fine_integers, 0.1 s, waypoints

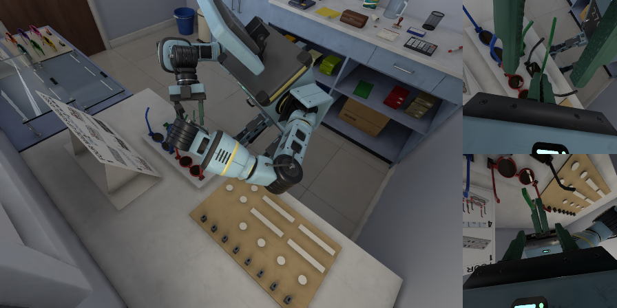R 508 145 239, 26 65 -71, -88 47 11, 60. L 502 154 172, -38 -52 -77, -88 46 12, 3. Base. Camera 702 662 793, -35 -49 -80, -85 52 6
50804,14485,23870,-12176,21377,6355,5985,50156,15446,17154,13217,-20933,3290,315,0,0,0

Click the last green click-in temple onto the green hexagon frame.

50399,14175,22865,-12063,21523,6353,2585,50247,15506,17212,13218,-20934,3291,15,-7,30,5
